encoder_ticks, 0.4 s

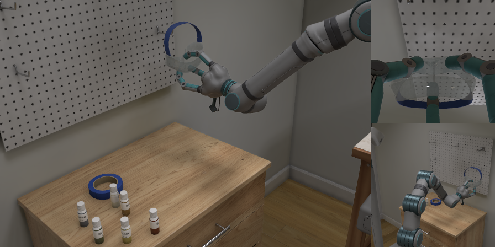R joints -18 22 27 85 25 -58 -77, 830 93 300, 98 -5 17, -4 87 49, 45, tips 0 -28 178, 27 17 177, -32 18 179. Camera -91 1110 777, 60 -65 -45, -75 -66 -4
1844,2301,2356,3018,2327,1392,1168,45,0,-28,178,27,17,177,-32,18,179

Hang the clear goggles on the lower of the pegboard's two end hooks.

1854,2360,2338,2951,2329,1413,1166,30,-1,-20,175,21,19,176,-16,6,171
